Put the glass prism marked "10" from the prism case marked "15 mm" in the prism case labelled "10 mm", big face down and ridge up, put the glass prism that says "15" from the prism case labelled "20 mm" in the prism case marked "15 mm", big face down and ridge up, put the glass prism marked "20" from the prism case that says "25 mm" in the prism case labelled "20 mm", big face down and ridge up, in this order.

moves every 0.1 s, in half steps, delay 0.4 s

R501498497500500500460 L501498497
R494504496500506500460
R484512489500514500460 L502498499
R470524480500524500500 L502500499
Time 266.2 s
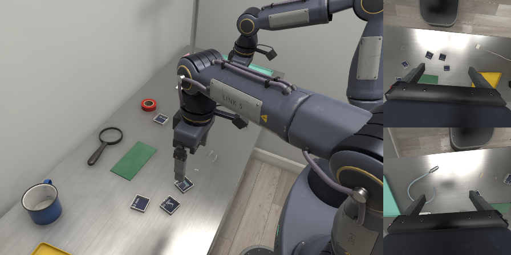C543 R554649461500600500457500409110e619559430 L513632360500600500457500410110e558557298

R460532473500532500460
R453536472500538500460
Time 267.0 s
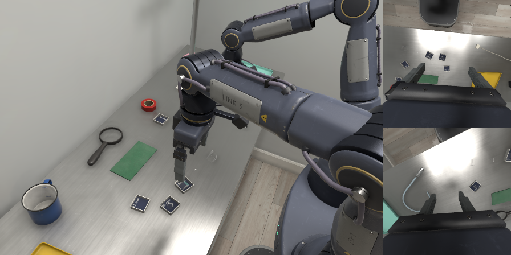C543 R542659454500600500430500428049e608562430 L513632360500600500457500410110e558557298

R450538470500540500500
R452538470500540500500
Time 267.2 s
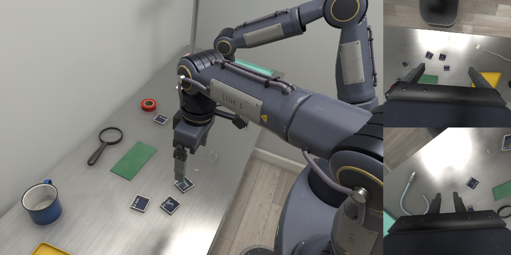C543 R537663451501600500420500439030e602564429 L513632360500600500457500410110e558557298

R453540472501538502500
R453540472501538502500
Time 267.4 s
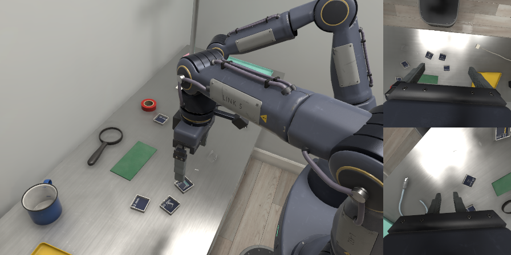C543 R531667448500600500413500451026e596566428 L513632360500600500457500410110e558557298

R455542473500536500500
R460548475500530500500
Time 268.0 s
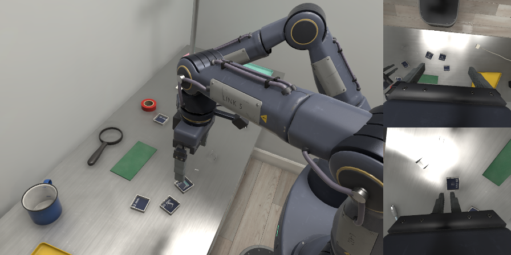C543 R516681439501600500401501490014e578575422 L513632360500600500457500410110e558557298

R504516499
hold
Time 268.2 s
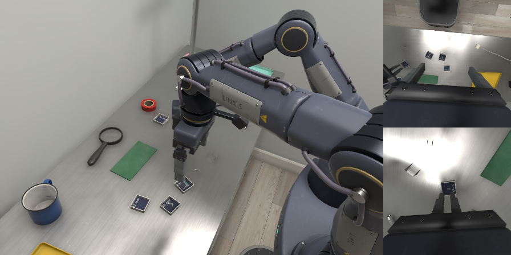C543 R513687437500600500400500499014e574579420 L513632360500600500457500410110e558557298

hold
hold
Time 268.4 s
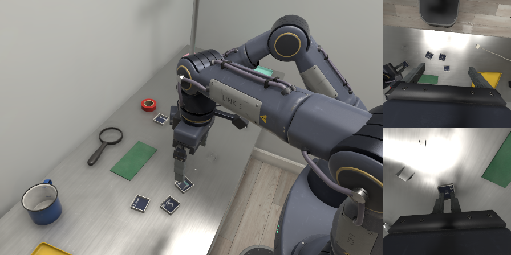C543 R512692437500600500400500501014e570582420 L513632360500600500457500410110e558557298

hold
hold
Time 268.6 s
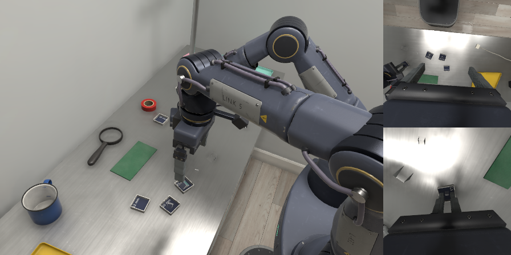C543 R513693437500600500400500500014e569583420 L513632360500600500457500410110e558557298

R503496501
hold
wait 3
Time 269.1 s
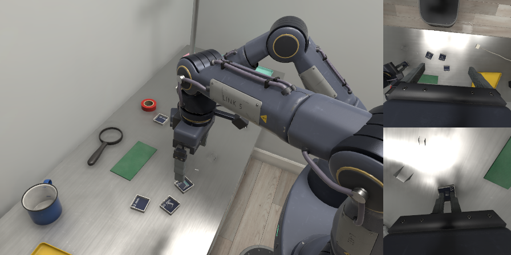C543 R513693437500600500400500500014e570583420 L513632360500600500457500410110e558557298

R502502499
R502504499
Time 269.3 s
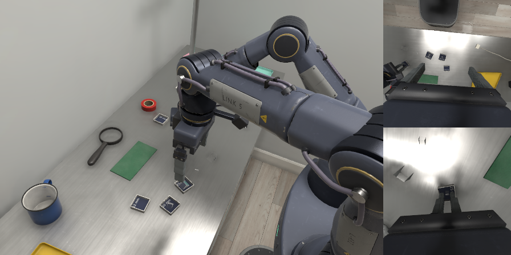C543 R513693437500600500400500500014e570583420 L513632360500600500457500410110e558557298

R502506499
R502506499
R502508499
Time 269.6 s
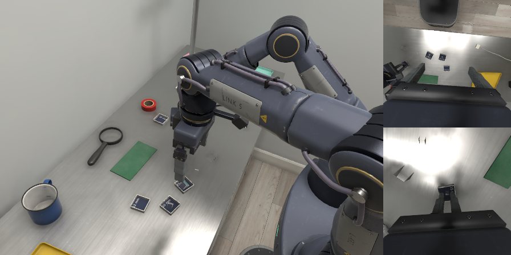C543 R513693437500600500400500500014e570583420 L513632360500600500457500410110e558557298

R502510499
R502510499
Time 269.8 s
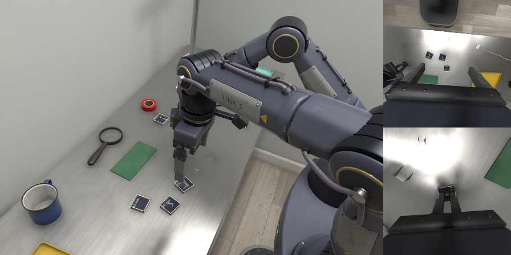C543 R513694437500600500400500500014e569583420 L513632360500600500457500410110e558557298

R502510499
hold
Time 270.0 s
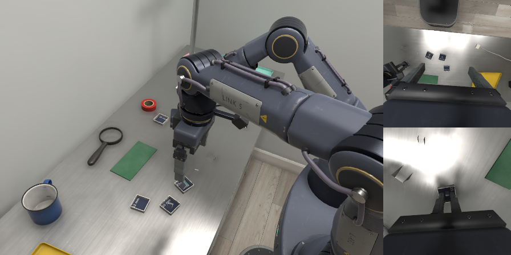C543 R513695437500600500400500500014e569583420 L513632360500600500457500410110e558557298

hold
R500498500500500500494
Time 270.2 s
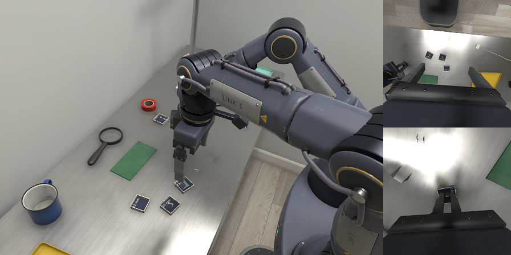C543 R513696437500600500400500500014e569584420 L513632360500600500457500410110e558557298

hold
hold
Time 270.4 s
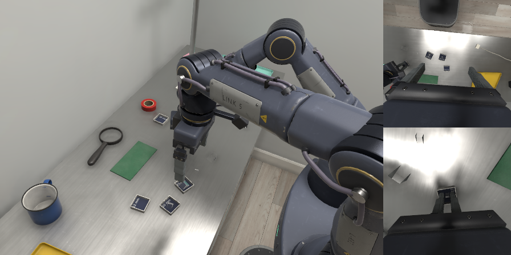C543 R513697437500600500400500500014e568585421 L513632360500600500457500410110e558557298

hold
hold
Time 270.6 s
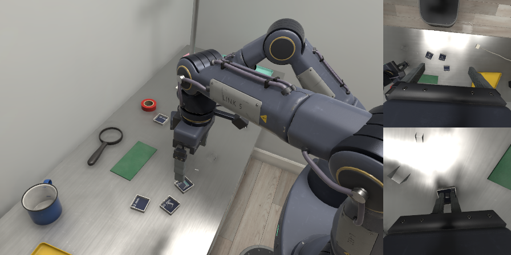C543 R513697437500600500400500500014e568585421 L513632360500600500457500410110e558557298

hold
R502476499500500500497
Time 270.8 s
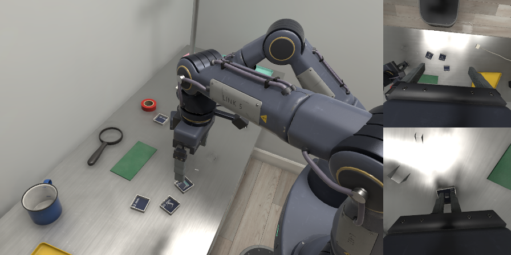C543 R513697437500600500400500500014e568585421 L513632360500600500457500410110e558557298

R500452500500502500500
R493430511500506500500
R483428525500512500500
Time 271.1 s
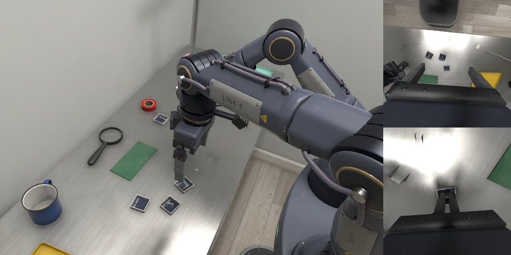C543 R513697437500600500400500500009e568585421 L513632360500600500457500410110e558557298

R466448549500522500500
R451476569500532500500
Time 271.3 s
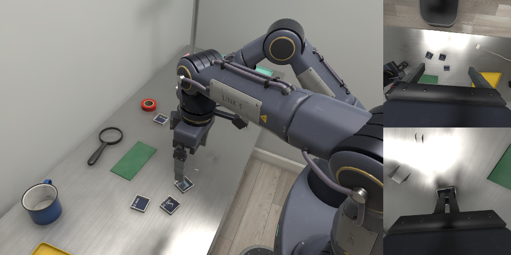C543 R513696437500600500400500500009e569584420 L513632360500600500457500410110e558557298

R444496580500536500500
R443500580500538500500
